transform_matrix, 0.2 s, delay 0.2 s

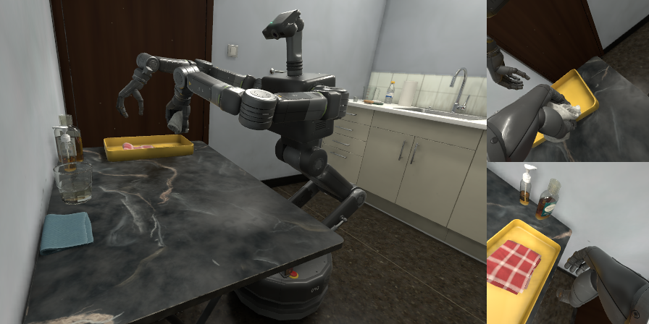R 646 -343 895, -17 1 -99, 98 -6 -17, 44, tips 15 18 124, 21 76 125, 4 76 125, -13 77 121, -27 78 110. L 498 -122 873, 0 3 -100, -2 100 3, 11, tips 15 -32 124, 21 -58 126, 4 -57 126, -12 -52 122, -28 -53 109. Base. Camera 805 872 1103, -49 -81 -33, -87 49 8
right matrix: 0.059 0.984 -0.169 0.646 0.998 -0.058 0.015 -0.343 0.004 -0.170 -0.985 0.895; gripper: 0.044; thumb: 0.015 0.018 0.124; index: 0.021 0.076 0.125; middle: 0.004 0.076 0.125; ring: -0.013 0.077 0.121; little: -0.027 0.078 0.110
left matrix: -1.000 -0.019 -0.002 0.498 -0.019 0.999 0.033 -0.122 0.002 0.033 -0.999 0.873; gripper: 0.011; thumb: 0.015 -0.032 0.124; index: 0.021 -0.058 0.126; middle: 0.004 -0.057 0.126; ring: -0.012 -0.052 0.122; little: -0.028 -0.053 0.109
base: 0.000 0.000 0.000

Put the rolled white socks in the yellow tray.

right matrix: 0.172 0.983 -0.063 0.606 0.985 -0.172 0.015 -0.413 0.004 -0.064 -0.998 0.910; gripper: 0.060; thumb: 0.015 0.010 0.124; index: 0.021 0.084 0.125; middle: 0.004 0.084 0.125; ring: -0.013 0.084 0.121; little: -0.027 0.085 0.110
left matrix: -1.000 -0.017 -0.002 0.499 -0.017 0.994 0.110 -0.194 0.000 0.110 -0.994 0.848; gripper: 0.008; thumb: 0.016 -0.034 0.124; index: 0.021 -0.057 0.126; middle: 0.004 -0.058 0.125; ring: -0.012 -0.052 0.121; little: -0.028 -0.054 0.109
